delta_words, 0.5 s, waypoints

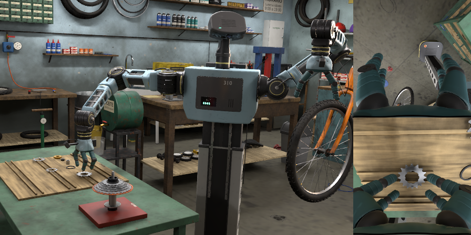R -381 549 1744, 0 100 0, -57 0 82, 52, tips 19 -34 117, 19 34 117, -19 34 117, -19 -34 117. L 490 151 1424, 0 100 0, -97 0 24, 112, tips 19 66 131, 19 -66 131, -19 -66 131, -19 66 131. Base. Camera 595, 1 17 98, 100 -4 0

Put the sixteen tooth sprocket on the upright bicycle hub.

R down 32 near 1 ccw 1 close 1t500500500i500500500m500500500r500500500 L right 0 B500500500
